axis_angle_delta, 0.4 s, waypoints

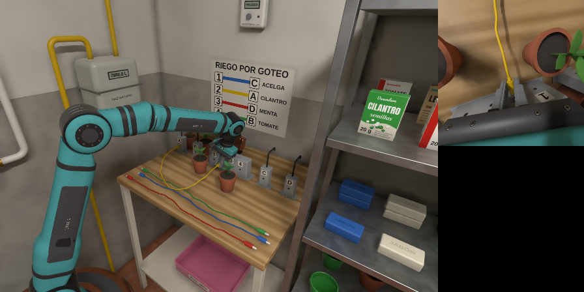R 779 -131 52, -6 26 -96, -6 96 26, 14. Camera 23 -747 654, 69 56 -46, 64 -77 2

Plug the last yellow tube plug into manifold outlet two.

position: 1.2 0.1 0.0; rotation: -0.18 -0.97 0.17 0.1; gripper: 0.0
